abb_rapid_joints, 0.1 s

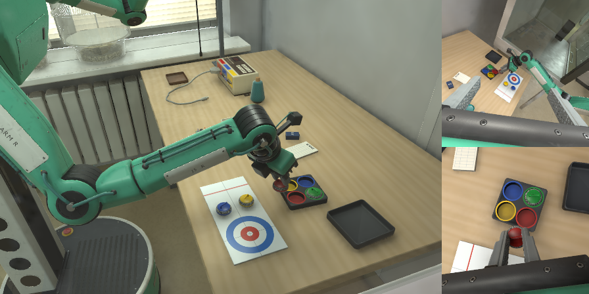R joints 26 16 -6 83 31 -83 153, 697 -291 89, 39 24 -89, 54 -84 1, 21. L joints 54 39 -30 126 -99 70 19, 528 75 503, 35 -82 -46, -83 -50 26, 110. Torso joints 724. Camera 476 -895 623, 10 82 -57, 99 -16 -5
T_ROB_R: MoveAbsJ [25.6,16.5,-6.3,83.2,30.7,-82.8,152.5], vmax, fine, tool0;
T_ROB_R: g_MoveTo 20.6;
T_ROB_L: MoveAbsJ [53.6,38.7,-30.0,125.8,-98.7,70.5,19.0], vmax, fine, tool0;
T_ROB_L: g_MoveTo 110.0;
Set_torso [723.9];

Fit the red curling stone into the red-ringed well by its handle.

T_ROB_R: MoveAbsJ [27.8,16.0,-6.3,78.0,29.9,-79.7,151.3], vmax, fine, tool0;
T_ROB_R: g_MoveTo 0.3;
T_ROB_L: MoveAbsJ [53.6,38.7,-30.0,125.8,-98.7,70.5,19.1], vmax, fine, tool0;
